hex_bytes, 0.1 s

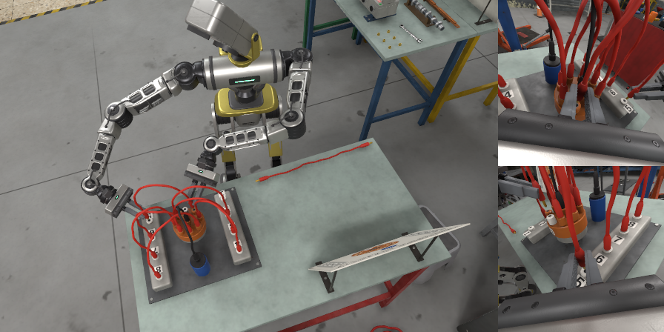R -465 1162 590, 84 42 -35, -38 0 -92, 14. L -272 1097 599, -38 43 -82, -91 0 41, 14. Base. Camera 1275, -6 83 56, 100 7 0

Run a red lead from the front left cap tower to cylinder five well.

7D1800816800800800FFA7CE80181180280E803FFA800800800
